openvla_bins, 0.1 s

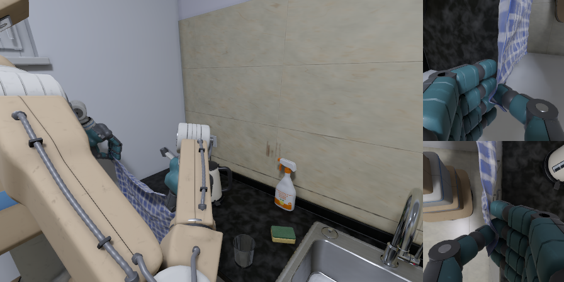R -85 195 643, -16 75 64, 68 -39 63, 0, tips 0 -11 179, 43 6 183, 14 6 183, -14 6 183, -43 6 183. L -504 67 1027, 25 74 62, -62 62 -49, 0, tips 0 11 180, 43 -6 184, 14 -6 184, -14 -6 184, -43 -6 184. Camera 1515, -3 -94 -34

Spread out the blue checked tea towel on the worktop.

128 128 128 128 128 128 0 128 128 128 128 128 128 128 128 128 128 128 128 128 128 128 128 128 128 128 128 128 0 128 128 128 128 128 128 128 128 128 128 128 128 128 128 128
